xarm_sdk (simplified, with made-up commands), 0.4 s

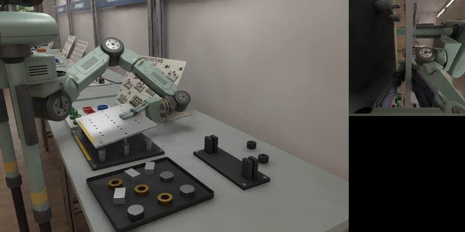R 455 -120 954, -96 25 -13, -13 4 99, 6. Base. Camera -142 -1000 1305, 66 68 -31, 72 -70 0
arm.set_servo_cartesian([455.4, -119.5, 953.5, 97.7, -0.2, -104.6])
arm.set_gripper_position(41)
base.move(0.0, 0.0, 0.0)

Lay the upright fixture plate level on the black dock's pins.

arm.set_servo_cartesian([454.9, -116.1, 952.8, 96.0, 0.1, -104.7])
arm.set_gripper_position(0)
base.move(-0.2, 0.0, 0.0)
